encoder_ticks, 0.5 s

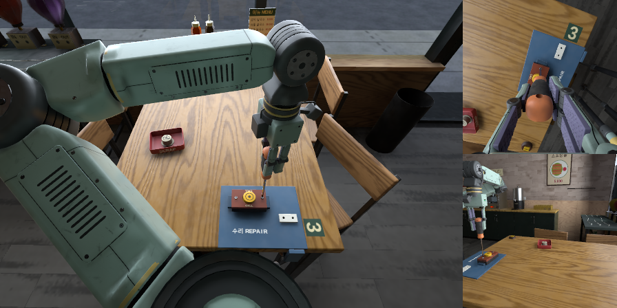R joints -56 110 69 131 61 92 -5, 540 -87 207, 0 0 -100, -96 -29 0, 30. Torso joints 601. Base. Head 0 50. Camera 233 0 596, 64 0 -77, 0 -100 0
1408,3296,2832,3535,2747,3094,1988,30,601,0,0,2048,2048,2616

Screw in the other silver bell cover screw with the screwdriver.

1400,3308,2830,3539,2739,3085,1227,22,600,0,0,2048,2048,2616
